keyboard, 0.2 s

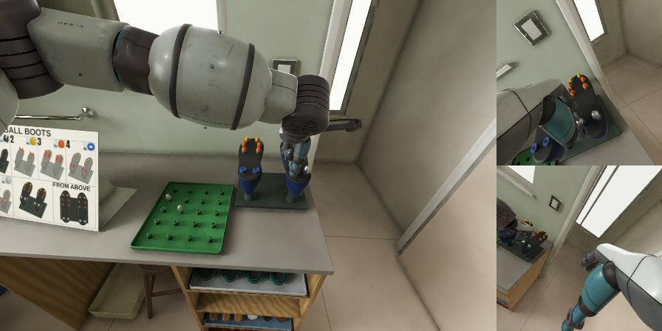R 449 44 202, 0 100 0, 5 0 100, 119, tips 21 -14 152, 30 130 154, 6 130 155. L 131 339 462, 2 100 1, -1 1 -100, 10, tips 22 -36 153, 23 -79 155, 9 -54 92. Base. Head 3 36. Camera 513, 0 59 81, 100 0 0

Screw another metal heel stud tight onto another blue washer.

L> r1 s2 q23
